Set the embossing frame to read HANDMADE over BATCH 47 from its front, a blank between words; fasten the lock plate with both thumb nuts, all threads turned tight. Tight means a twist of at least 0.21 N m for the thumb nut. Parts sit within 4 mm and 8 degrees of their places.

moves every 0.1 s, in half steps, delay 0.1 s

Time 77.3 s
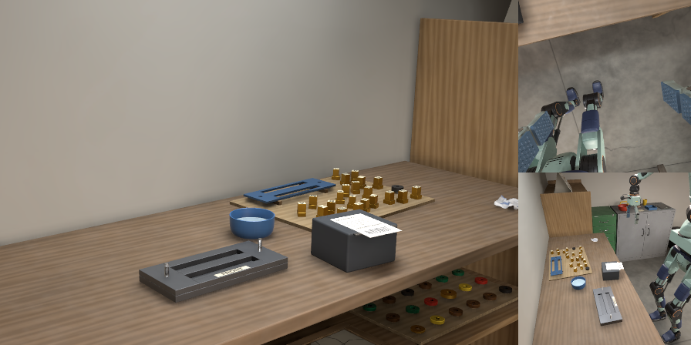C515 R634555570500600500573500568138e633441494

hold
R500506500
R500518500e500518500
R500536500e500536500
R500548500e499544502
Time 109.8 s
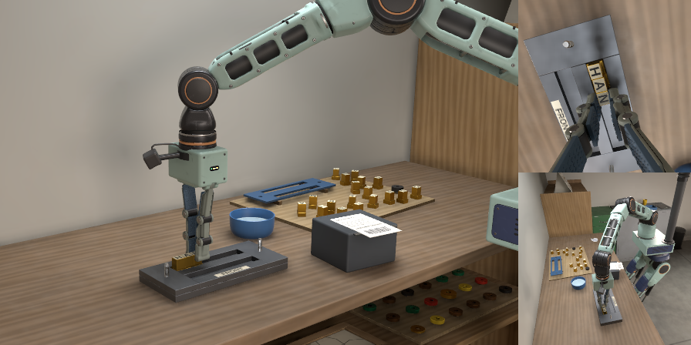C515 R475613550500600500436500577014e555508556

hold
hold
R500494500
R500476500
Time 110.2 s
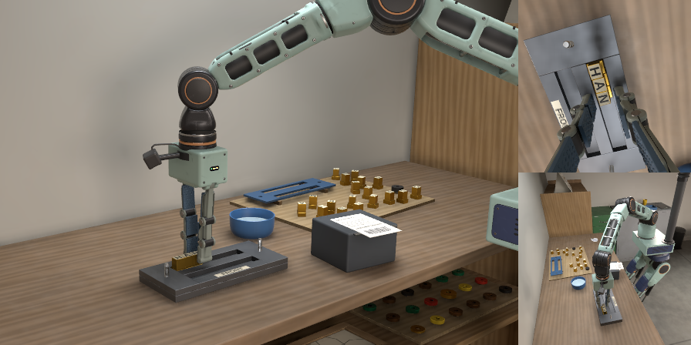C515 R475613550500600500436500577028e555508556

R503464504
R506470510500502500500
R514480521
R524486535500504500500
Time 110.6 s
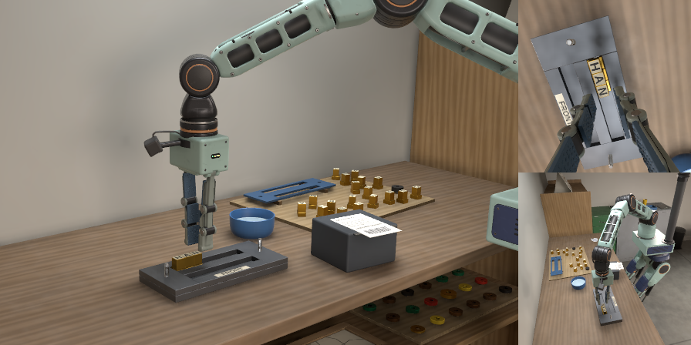C515 R476607551500600500437500577028e557504556

R534484552500506500500
R545486569500508500500
R556488583500510500500
R566488598499512497500
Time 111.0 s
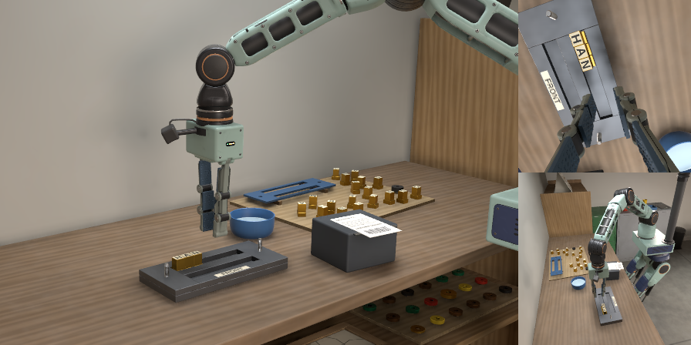C515 R483604562499600500440499580028e563497562

R574488609499512497500
R576492614500512500500
R577496612500512500500
R575498611501512498500
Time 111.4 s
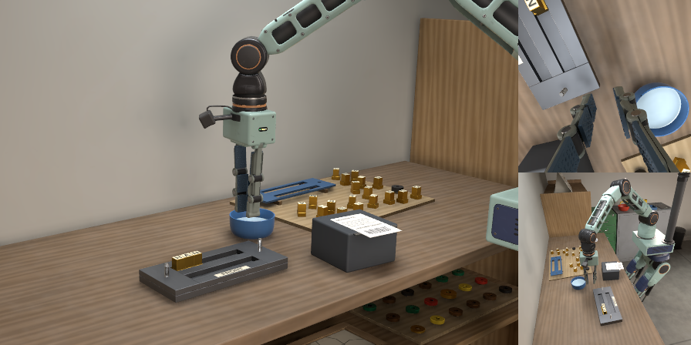C515 R499602584499600500447499585028e574488573

R574500613501514498500
R575500611501512498500
R575500611500512500500
R575500611500512500500
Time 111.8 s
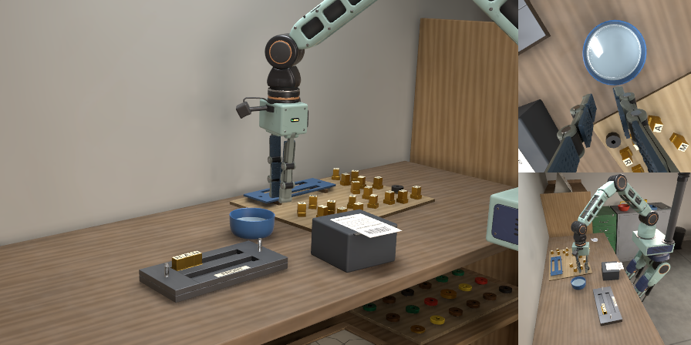C515 R514602606500600500455500589028e584484582

R577500612501512498500
R577500612501514498500
R577500612500514500500
R575500611500512500500
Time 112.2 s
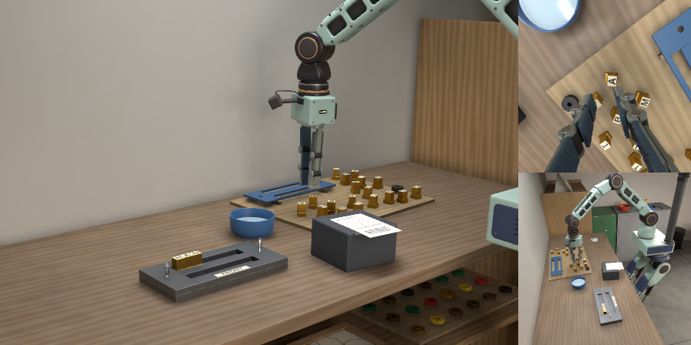C515 R532602633500600500464500593028e593484592

R575504611501512498500
R575508611501512498500
R572512608500512500500
R565514597502510501500
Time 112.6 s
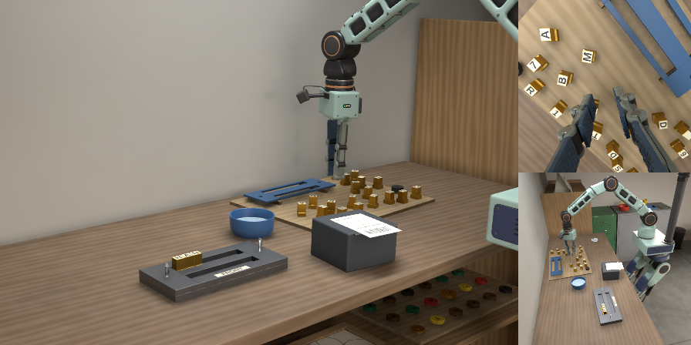C515 R549602658500600500473500596028e601489602

R555516581502510501500
R542516562503508499500
R533518549503506499500
R520520531
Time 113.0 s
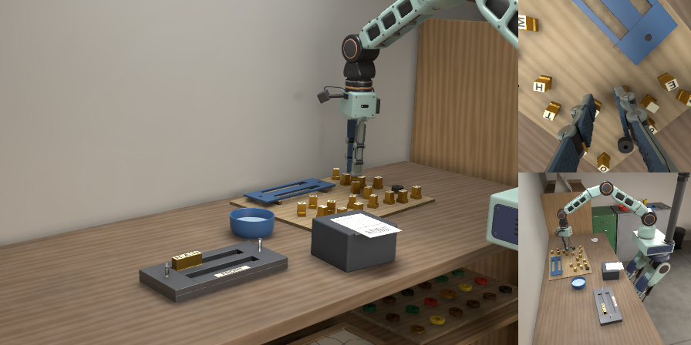C515 R561606676500600500480500598028e606497611

R513516518
R505508507
hold
hold
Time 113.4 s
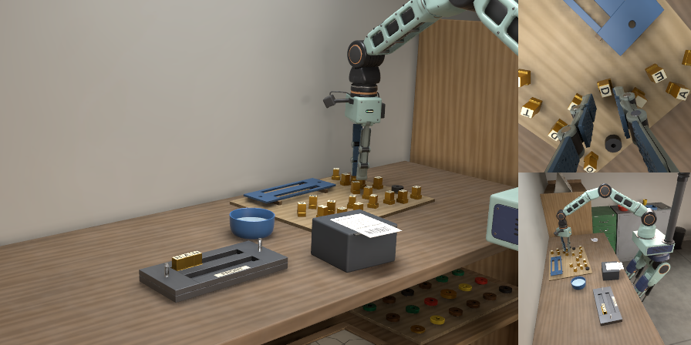C515 R565609680500600500481500598028e607501614

hold
R496510503
R494522503
R496528503
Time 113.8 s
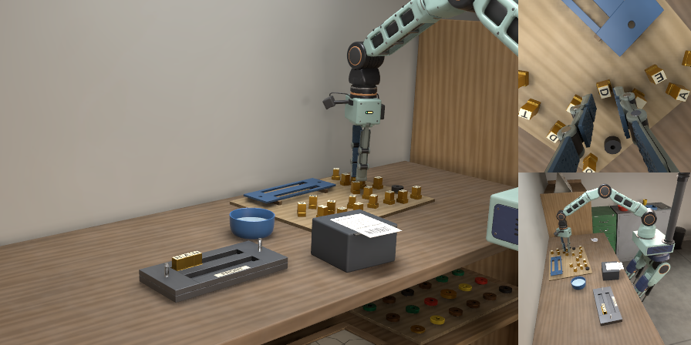C515 R564610681500600501481499598028e606501614

R500526500500500500479
R500514500
hold
hold
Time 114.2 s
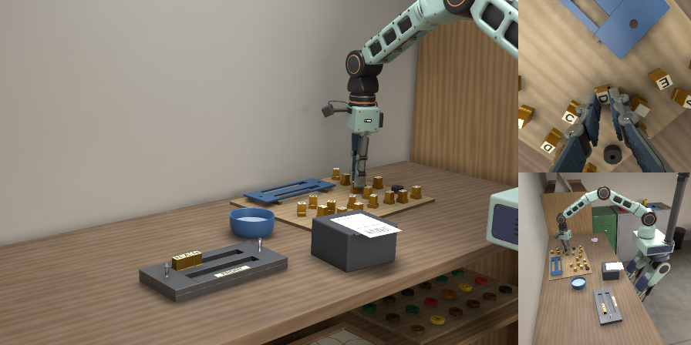C515 R564615681500600500482500598015e605504615

R500500500
hold
R500494500
R500470500
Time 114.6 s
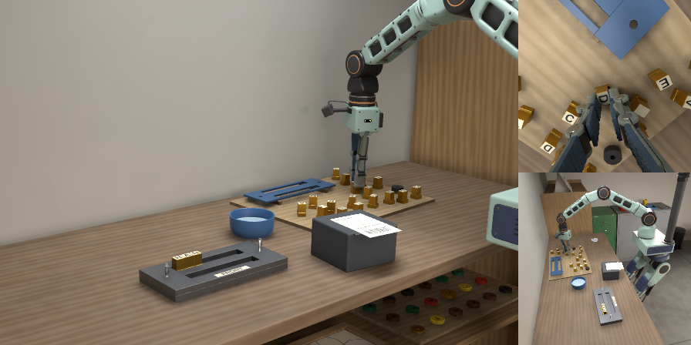C515 R564615681500600501481499598014e605504615

R498446499
R495446493
R490462484498498499500
R480474469498496499500
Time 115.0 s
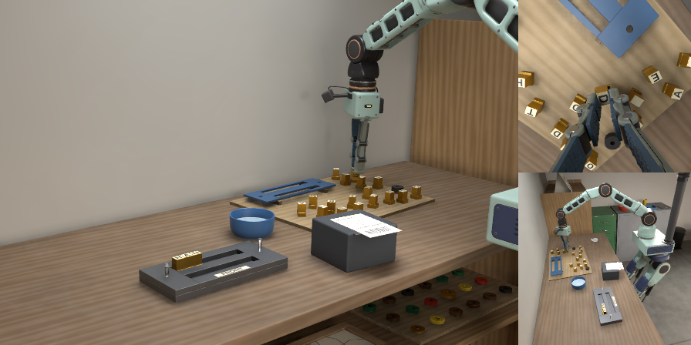C515 R563605680500600501481499598014e606499613

R469476455500494500500
R460478438500492500500
R450480422498492499500
R438482407498490499500
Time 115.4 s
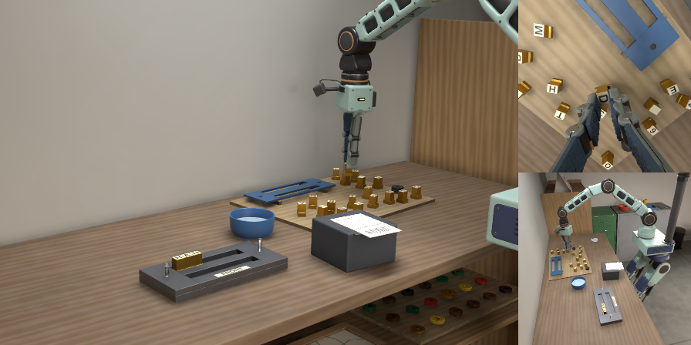C515 R556600669500600501476499597014e605493607

R432486397500488500500
R429490391500488500500
R427494390498488499500
R427498390498488499500
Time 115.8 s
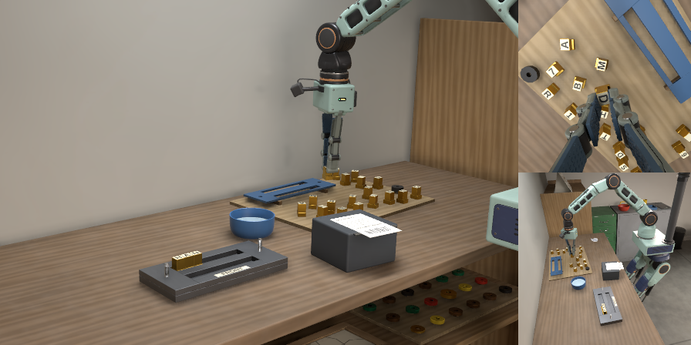C515 R543598649500600501469499595014e599485597

R428500392497488501500
R429500391499488502500
R429498393500488500500
R428498392500488500500
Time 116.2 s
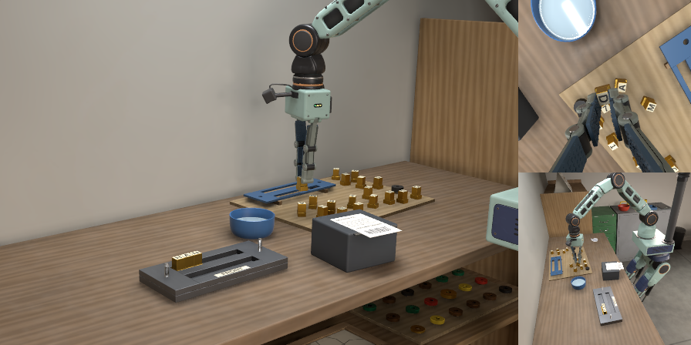C515 R525598622500600501460499592014e592482588

R429500391497488501500
R429502391497486501500
R429500393499486502500
R429502391500488500500
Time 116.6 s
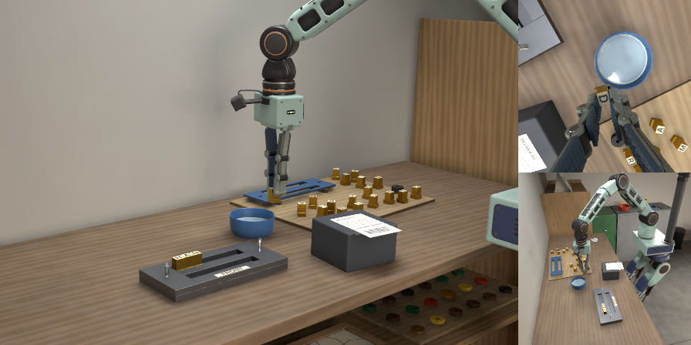C515 R509598599500600500451500587014e583483579

R429502391500488500500
R429506391499488502500
R430510396499488502500
R438514407499490502500
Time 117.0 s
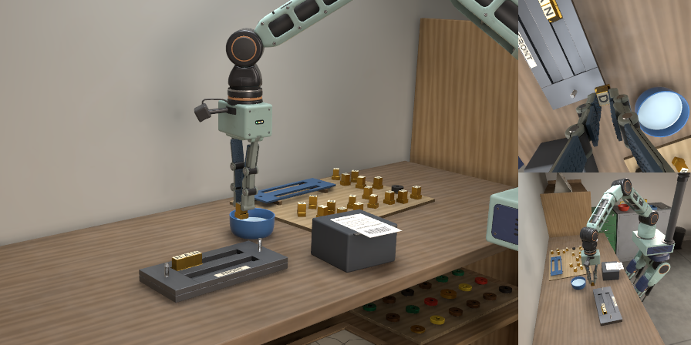C515 R493598575500600500443500582014e572488570

R446514418501490503500
R456514432501492503500
R466514448499494502500
R477518466
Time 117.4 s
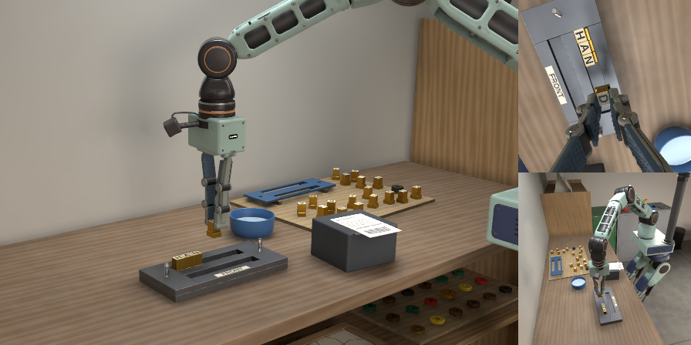C515 R482602558500600500438500578014e563496561

R488520480500498500500
R494530490
R499538497
R500526500
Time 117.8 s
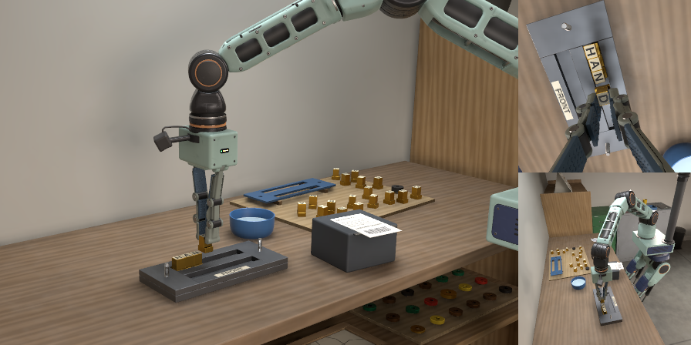C515 R480607554500600500437500577014e559501558

hold
hold
hold
R498500499
R496502495
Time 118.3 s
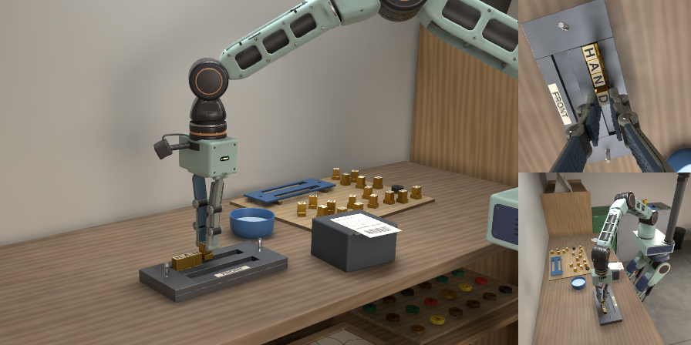C515 R480610554500600500437500577014e559502558

R497506494
R499510497
R500510500
R500510500
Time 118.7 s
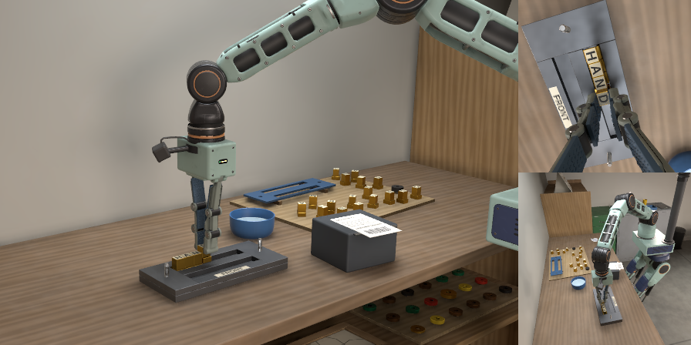C515 R479611553500600500437500577014e558504558

R500510500
R500510500
R500506500
hold
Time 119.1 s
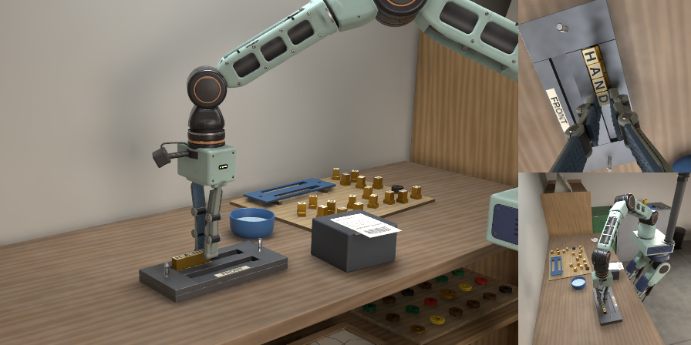C515 R479613553500600500437500577014e557505558

hold
R500504500500500500514
hold
hold
hold
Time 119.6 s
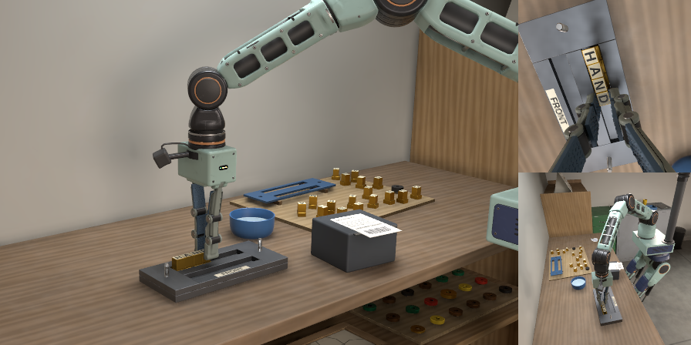C515 R479613553500600500437500577016e557505558

hold
hold
R500488500
R500468500
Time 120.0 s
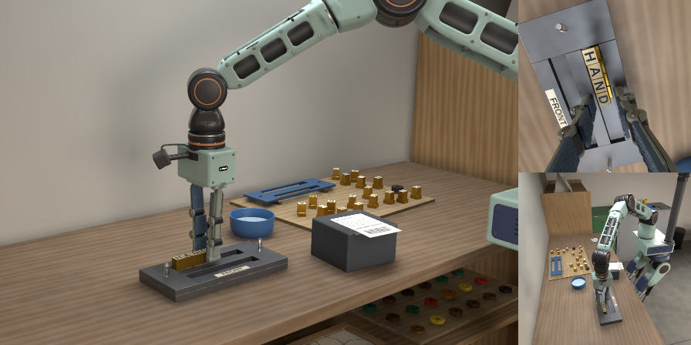C515 R479614553500600500437500577028e557505558

R503458506
R508466515500504500500
R519476533500508500500
R530480554500514500500
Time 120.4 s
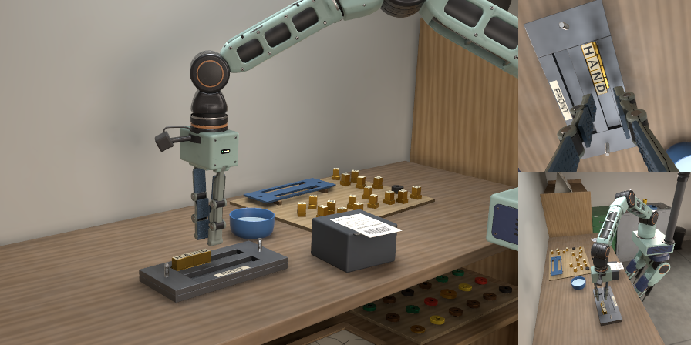C515 R480606555500600500438500579028e560501559

R542482579500520500500
R554484596498526499500
R561488608498528499500
R564494615501530498500
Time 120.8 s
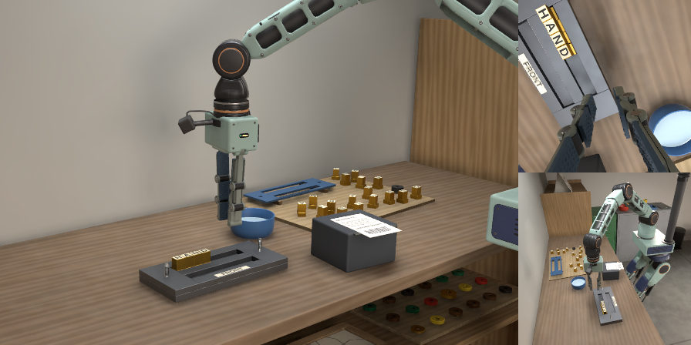C515 R489603570499600500449499586028e567493566

R564498615501530498500
R564500615500530500500
R562500614500530500500
R564500615501530498500
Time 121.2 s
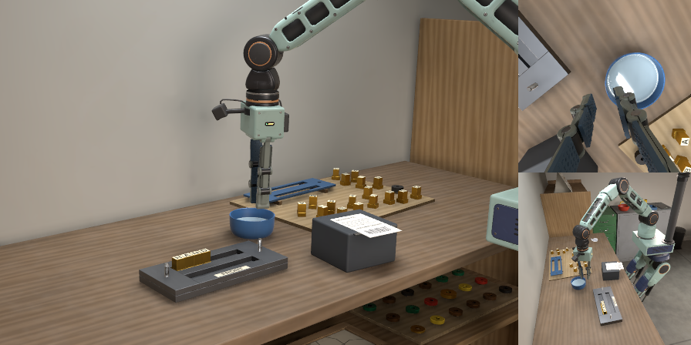C515 R505602598499600500473500596028e576487575

R563498612501530498500
R563498612500530500500
R563504612500528500500
R563512612500528500500
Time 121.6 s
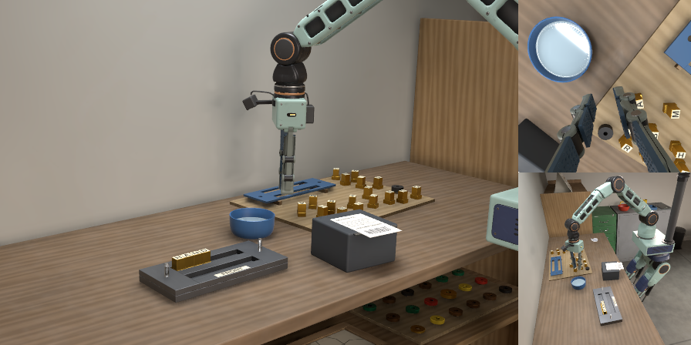C515 R519602623499600500495500600028e583486585

R557518602501526498500
R550520587501524498500
R536522561500518500500
R523526539502510501500
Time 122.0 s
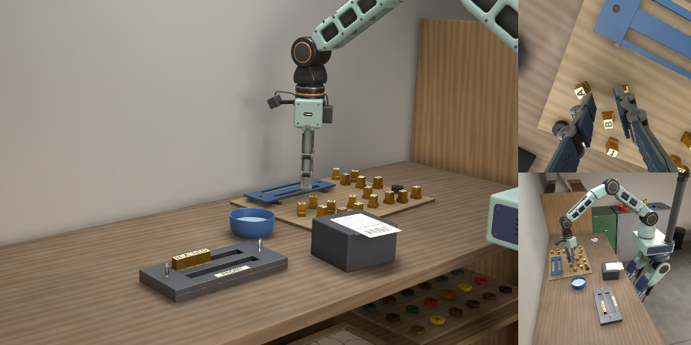C515 R531606643500600500514500599028e588491594

R511520522
R505512507501502498500
R499502502
hold
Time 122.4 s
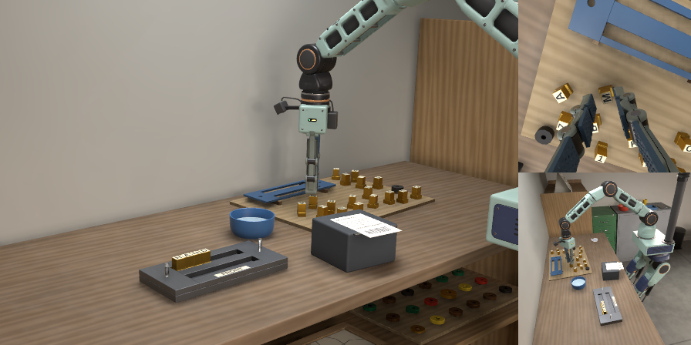C515 R533609648500600500518500598028e588494597

hold
hold
R501510503
R501522503
